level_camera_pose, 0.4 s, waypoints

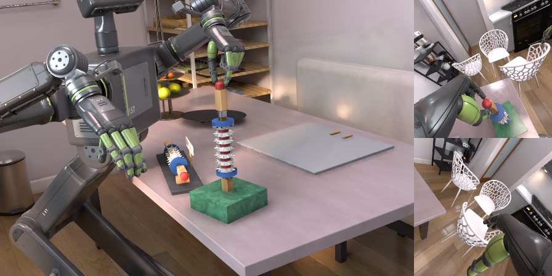R -199 337 950, 0 100 0, 76 1 -65, 96, tips 15 -12 123, 21 106 124, 4 106 125, -13 107 122, -28 104 102. L 14 252 1278, -16 98 -13, -64 -1 76, 12, tips 16 -28 124, 15 -66 125, 7 -45 63, -10 -41 56, -22 -41 51. Base. Camera 604, -2 30 95, 100 8 0
R450584488500600500576501435096t500500500i500500500m500500500r500500500l500500500 L503563569484598487436499576012t500500500i500500500m500500500r500500500l500500500 B500500500

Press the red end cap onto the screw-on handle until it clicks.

L503560569494600496435499576007t499496500i500504500m499501511r500501510l501502508
